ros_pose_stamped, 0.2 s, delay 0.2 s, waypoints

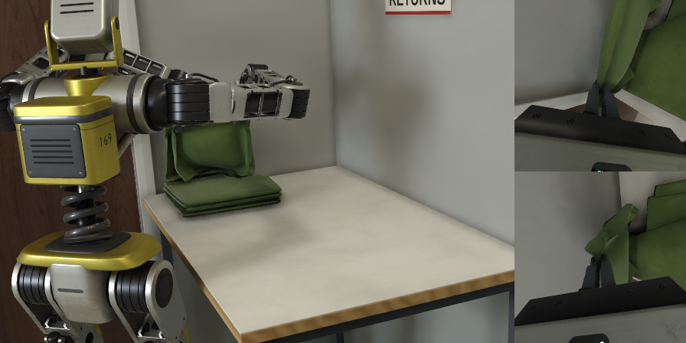R 656 -103 1041, 52 52 -68, -55 -41 -73, 5. L 546 40 1042, 64 35 -68, -55 -41 -73, 7. Base. Camera -1214 -782 1389, 92 31 -25, 30 -95 -7
right_pose: {position: {x: 0.6562, y: -0.1027, z: 1.0414}, orientation: {x: -0.830, y: 0.390, z: -0.133, w: 0.377}}
right_gripper: {position: 0.0053}
left_pose: {position: {x: 0.5462, y: 0.0401, z: 1.0424}, orientation: {x: -0.810, y: 0.428, z: -0.220, w: 0.335}}
left_gripper: {position: 0.0072}
base: {forward: 0.0000, left: 0.0000, turn_left: 0.000}

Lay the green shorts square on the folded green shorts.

right_pose: {position: {x: 0.6402, y: -0.1122, z: 1.0353}, orientation: {x: -0.830, y: 0.389, z: -0.133, w: 0.378}}
right_gripper: {position: 0.0000}
left_pose: {position: {x: 0.5304, y: 0.0301, z: 1.0340}, orientation: {x: -0.809, y: 0.428, z: -0.221, w: 0.336}}
left_gripper: {position: 0.0040}
